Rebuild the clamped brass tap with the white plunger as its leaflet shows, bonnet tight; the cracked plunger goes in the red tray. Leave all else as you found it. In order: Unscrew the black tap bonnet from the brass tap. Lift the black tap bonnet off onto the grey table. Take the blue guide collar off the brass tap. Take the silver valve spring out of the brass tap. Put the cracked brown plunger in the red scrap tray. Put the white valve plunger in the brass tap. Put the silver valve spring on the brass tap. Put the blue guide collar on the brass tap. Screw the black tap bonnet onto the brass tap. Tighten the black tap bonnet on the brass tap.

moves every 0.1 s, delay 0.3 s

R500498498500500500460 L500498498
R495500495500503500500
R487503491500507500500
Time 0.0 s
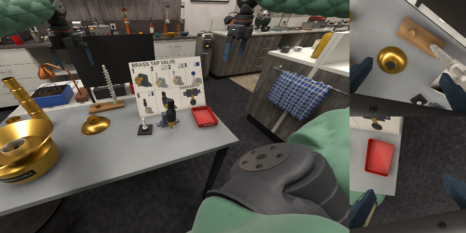C539 R572542411500600500576500564110e661499320 L390551406500600500576500565110e365514282

R476507484500514500500
R466509478501519500500
R458512473501523500500
R456513472500525500500
R455514471500526500500e479479517
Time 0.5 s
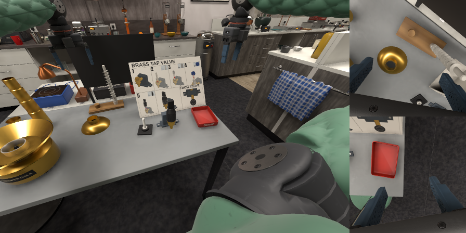C539 R565545406500600500585500553070e660497321 L390551406500600500576500565110e365514282

R455514471500526501500e475476517
R454514470500526501500e472474518
R453514470500526501500e469473520
R454514471500526501500e464470519
R454514471500526501500e460466518
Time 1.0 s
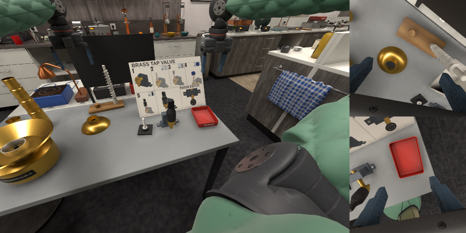C539 R543552392501600500599499511070e652486326 L390550406500600500576500565110e366514282

R454514471500526501500e454464517
R454514470500527501500e449462516
R456513472500525501500e455477523
R458512473500524501500e461489529
R464511477500521502500e470501532
